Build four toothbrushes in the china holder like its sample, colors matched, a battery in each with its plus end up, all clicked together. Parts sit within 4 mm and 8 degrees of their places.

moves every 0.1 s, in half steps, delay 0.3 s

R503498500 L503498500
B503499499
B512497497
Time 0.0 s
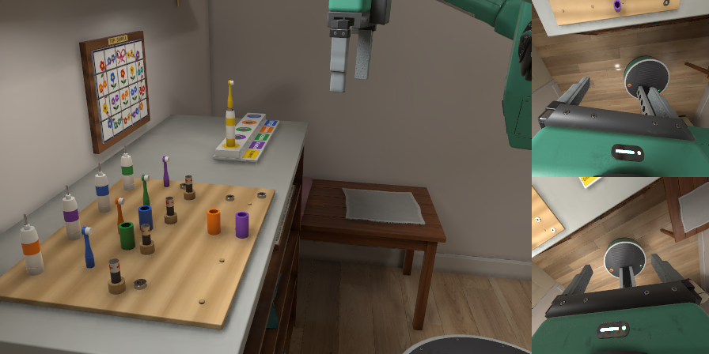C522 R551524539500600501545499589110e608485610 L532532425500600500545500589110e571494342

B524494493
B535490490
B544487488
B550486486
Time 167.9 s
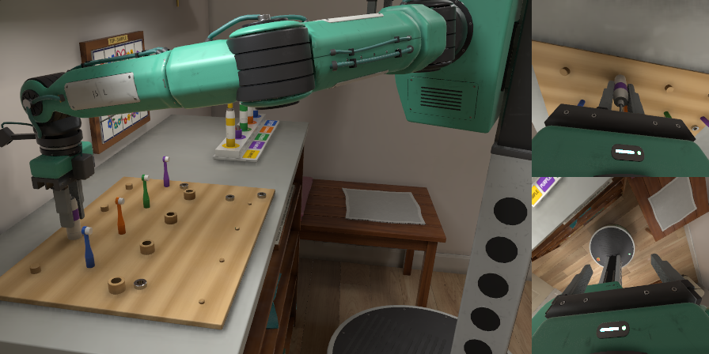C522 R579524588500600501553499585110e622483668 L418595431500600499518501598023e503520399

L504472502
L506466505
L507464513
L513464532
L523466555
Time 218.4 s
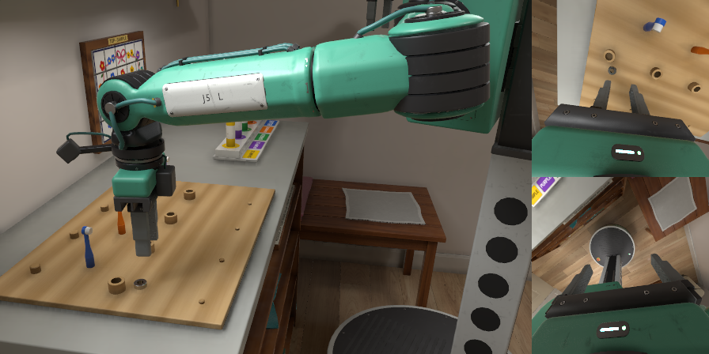C522 R579524588500600501553499585110e622483668 L457590397500600499501501600036e545516374

L501510502
hold
hold
hold
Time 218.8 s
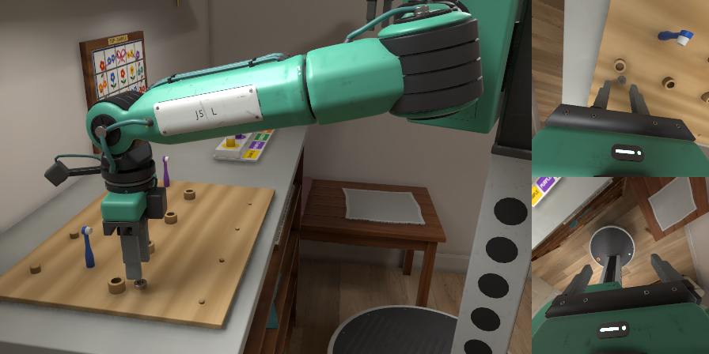C522 R579524588500600501553499585110e622483668 L456595394500600499501501600036e544516375

hold
L504498502
L504496505
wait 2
L503498500
hold
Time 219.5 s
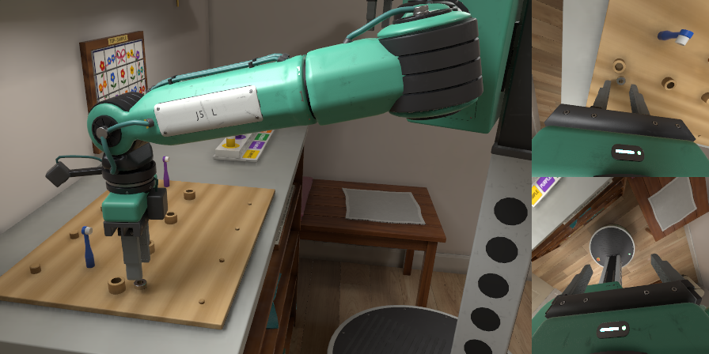C522 R579524588500600501553499585110e622483668 L456595395500600499501501600036e544516375

L503502500
L503508500
L503516500
L503526500
L503526500
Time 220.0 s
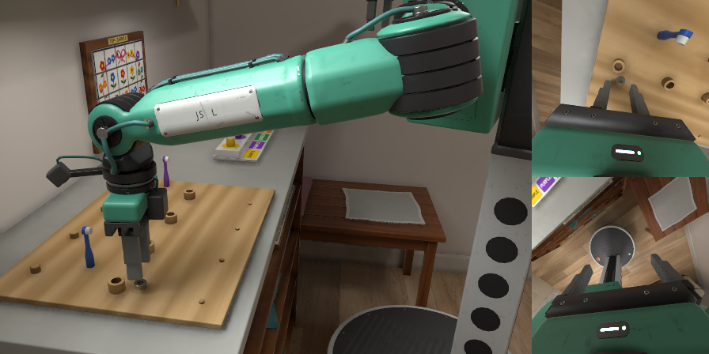C522 R579524588500600501553499585110e622483668 L456596395500600499501501600036e543516375

L503520500
L503510500
L503502500
hold
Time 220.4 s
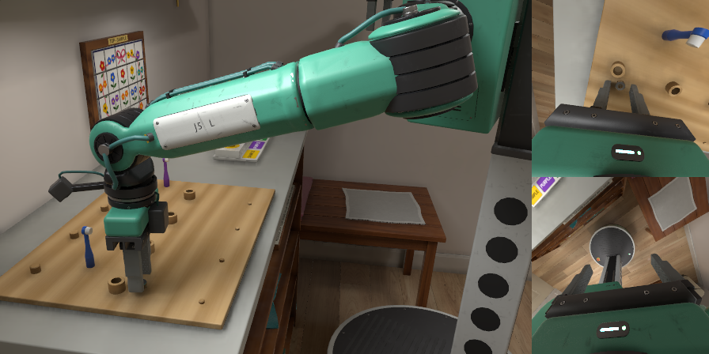C522 R579524588500600501553499585110e622483668 L456601395500600499501501600036e542516375

L503496500502500499464
hold
hold
hold
hold
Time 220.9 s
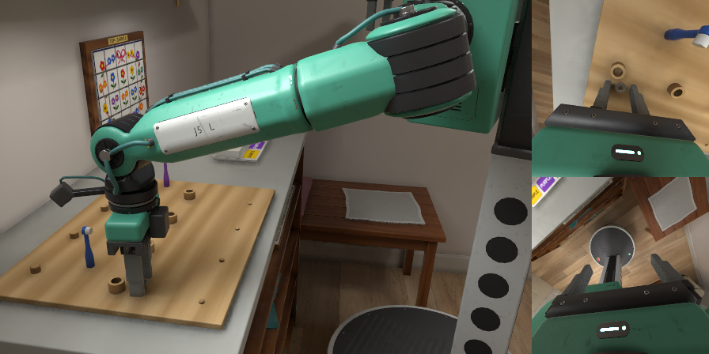C522 R579524588500600501553499585110e622483668 L456602395501600499501501600023e541516375

hold
L502490503
L504482509
L509476523
L513472542
